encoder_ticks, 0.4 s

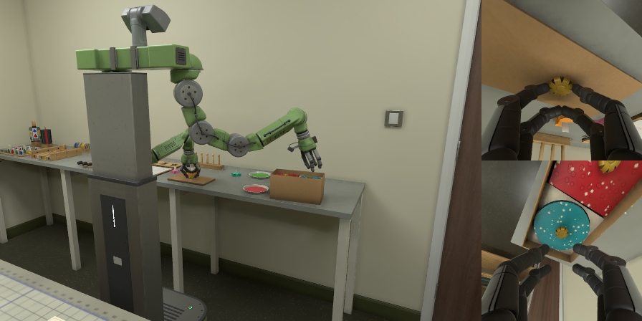R joints 48 17 39 63 137 120 53, 464 -643 168, 22 -30 -93, 80 60 0, 35, tips 19 -26 147, 18 26 146, -18 25 146, -18 -25 147. L joints -28 -6 17 101 119 122 98, 473 77 35, 34 17 -93, -46 89 0, 33, tips 18 23 146, 18 -26 146, -18 -5 140, -18 5 140. Torso joints 745. Base. Camera -1053 -1021 544, 87 44 -22, 45 -89 0
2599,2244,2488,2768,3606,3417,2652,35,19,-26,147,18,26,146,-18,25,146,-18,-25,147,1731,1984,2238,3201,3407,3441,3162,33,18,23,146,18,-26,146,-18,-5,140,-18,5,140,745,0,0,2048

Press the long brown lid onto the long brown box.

2599,2244,2488,2768,3606,3416,2653,35,19,-26,147,18,25,146,-18,25,146,-18,-25,146,1751,1989,2304,3206,3334,3553,3059,18,18,-6,134,18,15,127,-18,12,131,-18,-11,131,745,0,0,2048
